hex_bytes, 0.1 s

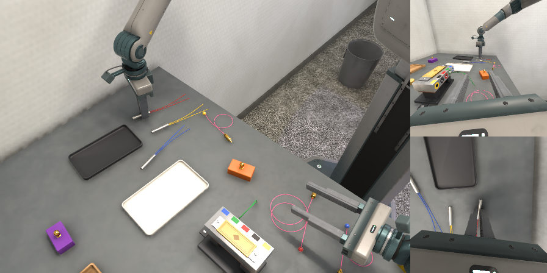R -201 785 747, 0 100 0, -47 0 88, 8. L 232 680 371, -76 17 62, 60 -17 78, 60. Base. Camera 797, 0 77 63, 100 0 0

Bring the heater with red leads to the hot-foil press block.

7E57E37A8800800800FF4800800800800800800880800800800
